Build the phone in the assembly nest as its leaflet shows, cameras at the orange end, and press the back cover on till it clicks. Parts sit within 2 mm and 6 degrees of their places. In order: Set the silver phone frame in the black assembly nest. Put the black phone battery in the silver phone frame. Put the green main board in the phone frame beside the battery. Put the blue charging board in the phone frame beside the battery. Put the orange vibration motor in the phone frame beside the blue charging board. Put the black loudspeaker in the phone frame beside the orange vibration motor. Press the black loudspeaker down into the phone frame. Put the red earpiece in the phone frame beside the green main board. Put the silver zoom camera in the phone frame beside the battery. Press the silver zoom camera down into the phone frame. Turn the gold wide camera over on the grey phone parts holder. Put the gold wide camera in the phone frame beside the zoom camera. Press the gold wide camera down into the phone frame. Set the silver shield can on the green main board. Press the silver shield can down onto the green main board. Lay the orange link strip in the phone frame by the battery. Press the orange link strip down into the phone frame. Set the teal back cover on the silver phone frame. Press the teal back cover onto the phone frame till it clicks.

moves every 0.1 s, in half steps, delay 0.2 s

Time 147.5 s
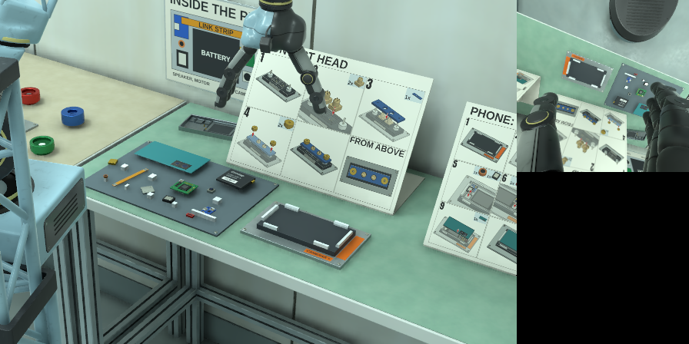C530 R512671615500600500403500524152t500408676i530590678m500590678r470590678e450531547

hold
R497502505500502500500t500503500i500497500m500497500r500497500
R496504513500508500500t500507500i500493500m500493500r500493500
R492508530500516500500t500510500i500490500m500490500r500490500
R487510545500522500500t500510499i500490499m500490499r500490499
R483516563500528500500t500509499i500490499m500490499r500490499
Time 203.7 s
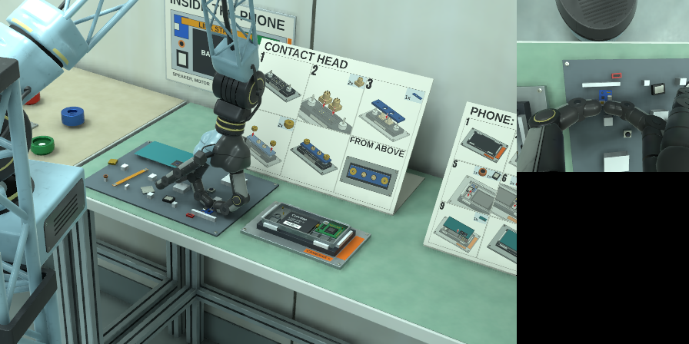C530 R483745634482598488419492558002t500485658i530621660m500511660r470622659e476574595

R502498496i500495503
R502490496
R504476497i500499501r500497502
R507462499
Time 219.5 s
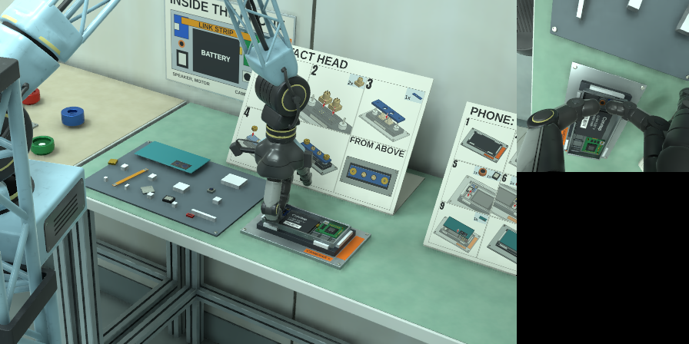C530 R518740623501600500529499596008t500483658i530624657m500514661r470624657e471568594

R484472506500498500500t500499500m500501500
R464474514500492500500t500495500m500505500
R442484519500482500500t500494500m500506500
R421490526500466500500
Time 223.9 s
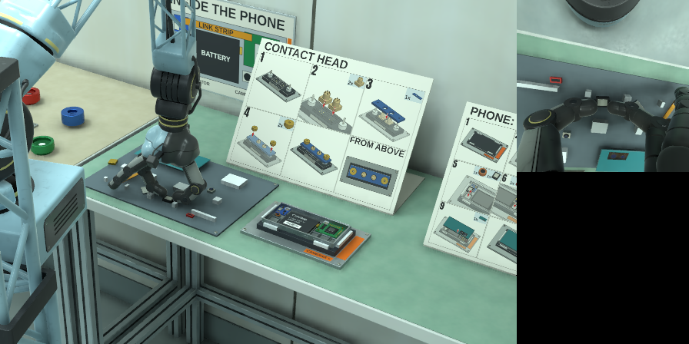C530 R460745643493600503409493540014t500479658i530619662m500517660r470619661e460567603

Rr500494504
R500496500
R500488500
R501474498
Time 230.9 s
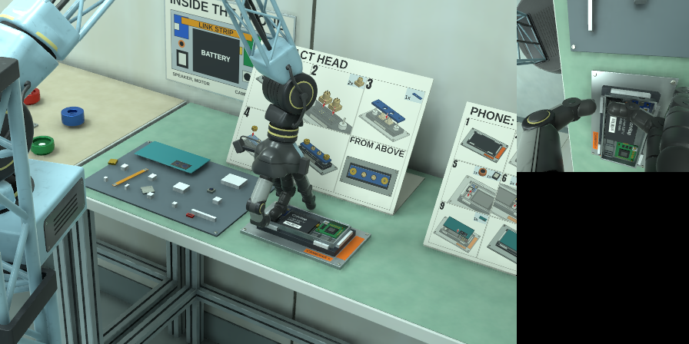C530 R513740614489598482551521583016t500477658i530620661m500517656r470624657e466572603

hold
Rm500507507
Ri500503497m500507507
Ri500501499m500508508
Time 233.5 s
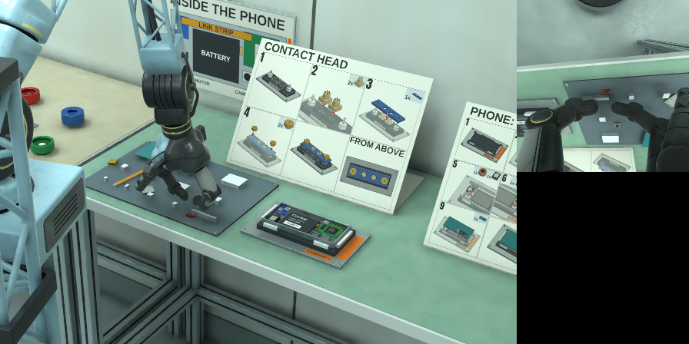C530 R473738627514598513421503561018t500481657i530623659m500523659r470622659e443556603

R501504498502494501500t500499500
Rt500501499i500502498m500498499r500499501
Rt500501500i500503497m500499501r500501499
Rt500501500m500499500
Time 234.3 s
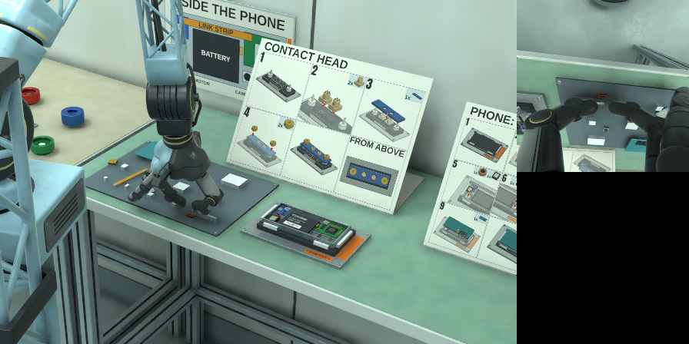C530 R472740627510598518412500547015t500480658i530621661m500519660r470624657e448558602

Rt500500501i500505496m500500501r500503497
Rt500499500r500503497
R500502500i500505496
R500508500i500504496
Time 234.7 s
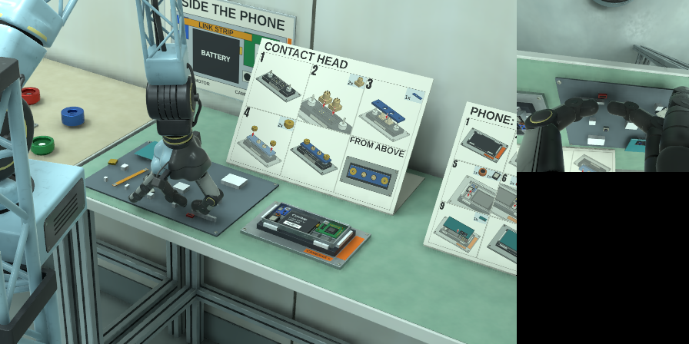C530 R472740627510598518412500547012t500481658i530619662m500517659r470622660e448559602

R498514499i500502498
R499518497
R501516498
R502512501
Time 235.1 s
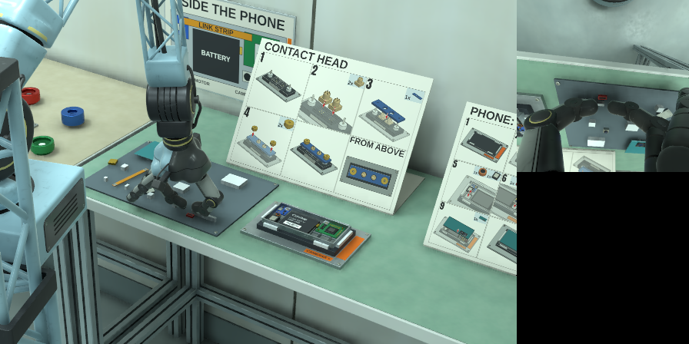C530 R472742627510598518412500547014t500480658i530624658m500517660r470625657e448560604

R500508500
hold
R500502500
hold
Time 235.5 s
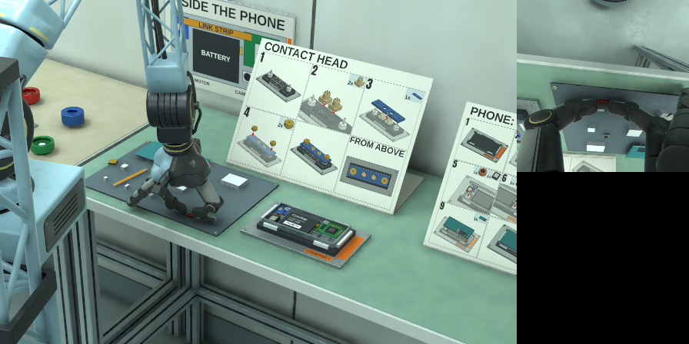C530 R472745627510598518412500547014t500480658i530625657m500517660r470625657e448562606

Rt500503500m500496500
Rt500505500m500495500
Rm500495500
Rt500504500m500495500
Rt500500499i500499501m500497498r500499501
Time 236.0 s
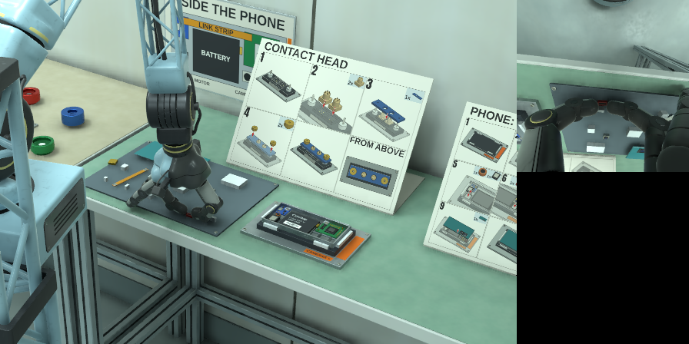C530 R472745627510598518412500547010t500482658i530625657m500515660r470625657e448563606

Ri500494505m500496497r500494505
Ri500493506r500493506
Rt500501499i500493506r500492506
Rt500502499i500493505m500498499r500492506
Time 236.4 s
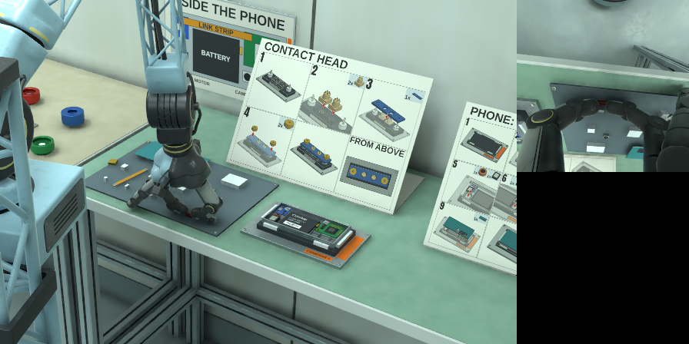C530 R472745627510598518412500547008t500482658i530623658m500514661r470623658e448563606

hold
hold
R501496498i500495503r500494505
R501488498
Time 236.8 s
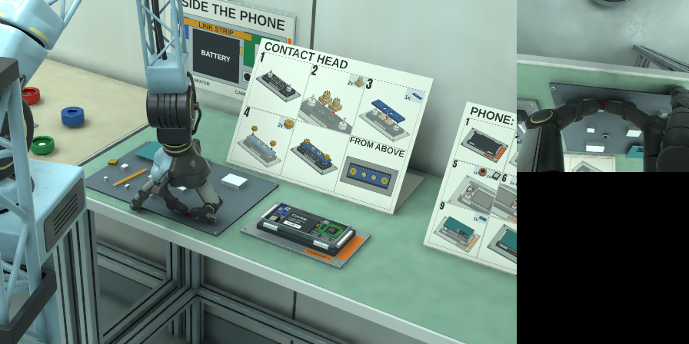C530 R471745627510598519412500547008t500482658i530615664m500513660r470617663e449562606

R504474497
R508462497r500499500
R527454491500508500500
R552456480498518499500
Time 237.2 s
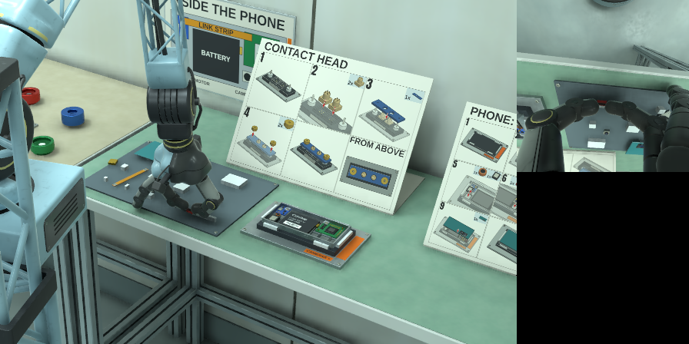C530 R472741627510598519412500547008t500482658i530611667m500514660r470612668e449560604

R577466473496534500500r500499501
R593478469496546500500
R599488465494556499500
R601494464494562499500
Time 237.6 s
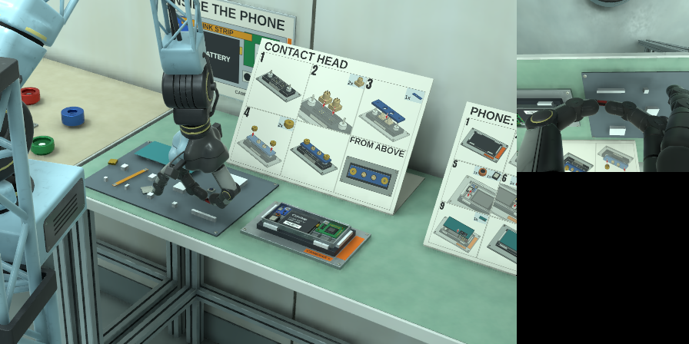C530 R484733622513598515421501562008t500482658i530611667m500514660r470612667e452553593

R601498464493564501500
R604500463493566501500
R603500465493566501500e527526508
R602498467493566501500e528530511
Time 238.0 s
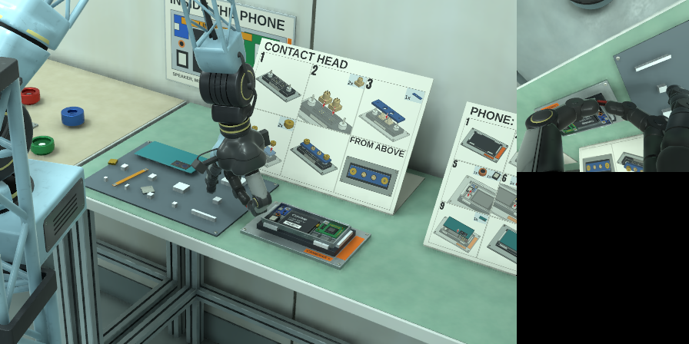C530 R505732615517599503456504590008t500482658i530611667m500514660r470611668e460555589

R603500465492566503500e535534510
R604502463494564504500e543540507
R593506469496564505500
R577508475496562505500
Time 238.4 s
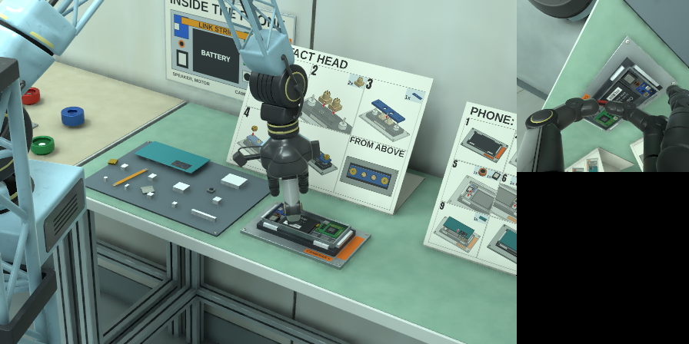C530 R524732608514599492497508600008t500482658i530611667m500514660r470610668e467560590

R560512480496554505500
R545514484496542503500t500503498r500500499
R527514491499528502500
R511510496500514500500
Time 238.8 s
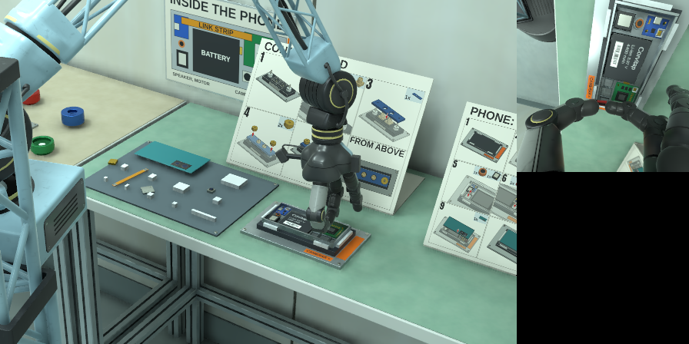C530 R542734602504599484543513589008t500482658i530611667m500514660r470610668e476569591

R503504499500504500500
hold
R500500500500500500500
hold
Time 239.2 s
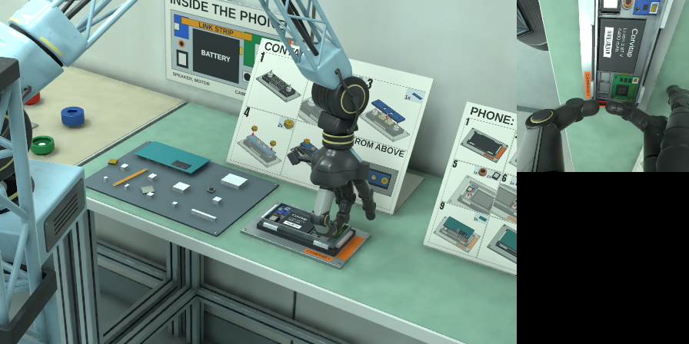C530 R544736601502599483551514585008t500482657i530611667m500514660r470610667e479573592

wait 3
R500506500
R498512499
R498516499500498500500
R500514500
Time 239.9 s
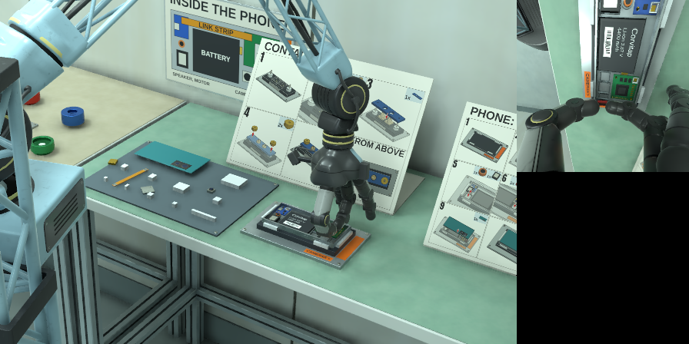C530 R544736601502599483551514585008t500482657i530611667m500514660r470610667e479574592

R500510500
R500506500
hold
R500502500t500502499
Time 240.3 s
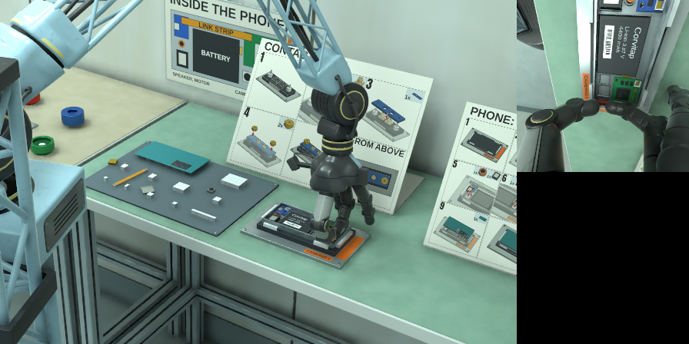C530 R544739601502599483551514585008t500482657i530611667m500514660r470610667e480576593

Rt500501500m500499500
R500500500t500499500m500501500
hold
Rt500498500m500502500
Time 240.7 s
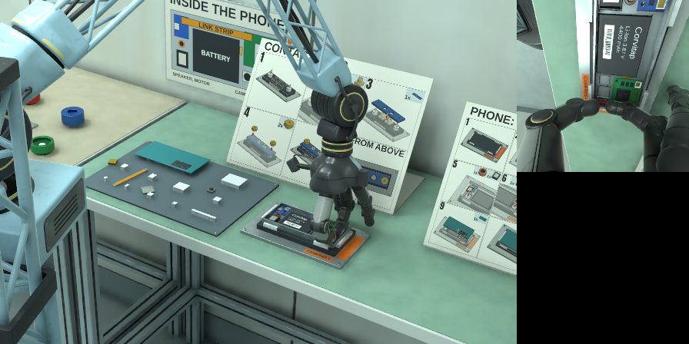C530 R544740601502599483551514585009t500482657i530611667m500514660r470610667e480576593

Rt500498500i500506496m500503500r500506496
Ri500509494r500509494
Ri500510493r500509493
Ri500508494r500508494
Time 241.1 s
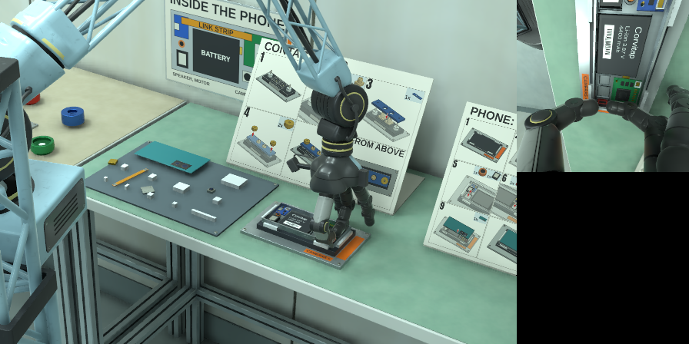C530 R544740601502599483551514585012t500481658i530612667m500516661r470611667e480576593

Ri500505496r500506495
Ri500503497
Rr500502498
Ri500501499
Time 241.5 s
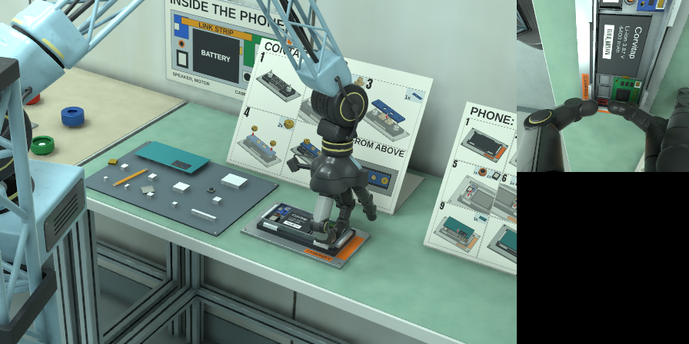C530 R544740601502599483551514585014t500480657i530623658m500517661r470622659e480576593

hold
hold
R500494500
R497488501
R492478507
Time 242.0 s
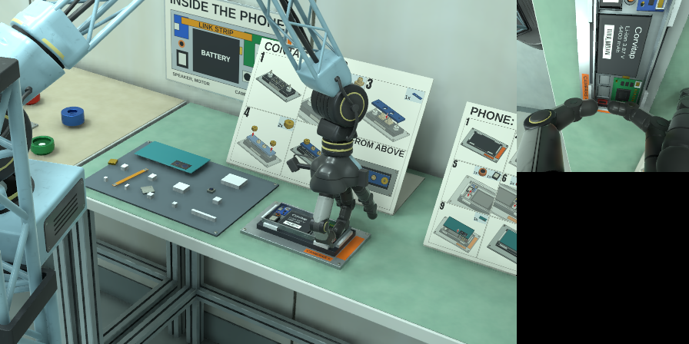C530 R544740601502599483551514585014t500480657i530625657m500517661r470624657e480576593

R482472514500502500500
R464476529502506501500
R445484545502512501500t500502500m500498499
R429490559502522501500t500501500
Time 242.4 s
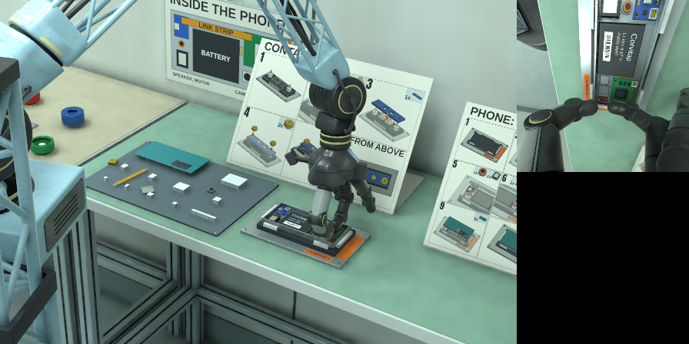C530 R543736602502599483551514585014t500480657i530625657m500517661r470624657e478573593

R419494568504530502500i500496504m500496498r500497503
R415496570506538501500t500502500i500500499m500498500r500501500
R415498570507542499500t500501500i500499501m500498500r500499501
R415500570507544499500i500502498m500500501r500501499
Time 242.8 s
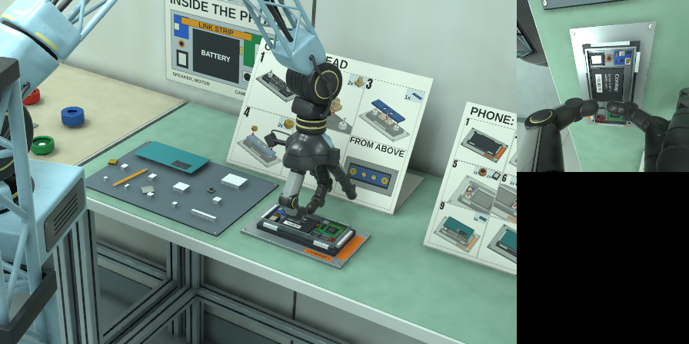C530 R529733614499599485563512577011t500481657i530624658m500516660r470624657e469569598

R415500570507544499500m500499500
R416500569507544499500t500501500m500501500
R415500570507542499500
R413502571507542499500
